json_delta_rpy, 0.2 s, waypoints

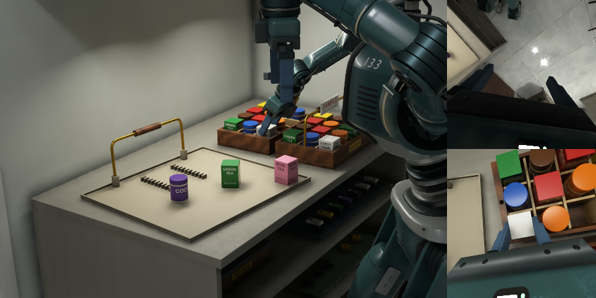R 256 -588 70, 39 -32 -87, -62 -78 1, 42. L 334 269 437, 0 0 -100, 0 100 0, 110. Base. Camera 505 1489 776, -5 -94 -35, -100 7 -3

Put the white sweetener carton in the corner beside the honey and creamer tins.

{"right": {"position": {"x": -0.2, "y": 0.0, "z": -0.6}, "rotation": {"roll": 0.0, "pitch": 0.2, "yaw": -0.4}, "grip": 0.48}, "left": {"position": {"x": 0.7, "y": -0.1, "z": -0.7}}, "base": {"forward": -0.5, "left": 0.3, "turn_left": 0.0}}
